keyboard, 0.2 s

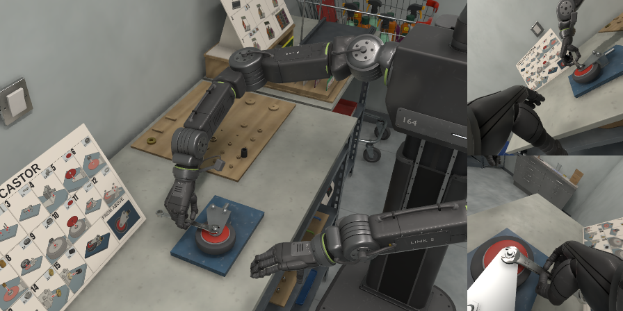R -107 878 872, 18 98 3, -46 11 -88, 1, tips 15 31 90, 15 52 93, 5 37 62, -8 34 55, -18 32 50. L 91 822 669, -29 96 4, 95 29 -12, 81, tips 13 10 103, 18 -89 104, 3 -90 105, -11 -90 102, -24 -88 86. Base. Camera 938, 0 61 79, 100 0 0

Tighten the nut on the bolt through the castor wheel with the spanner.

R> d1 r1 w4 e4 x1 index 0 -1 -1
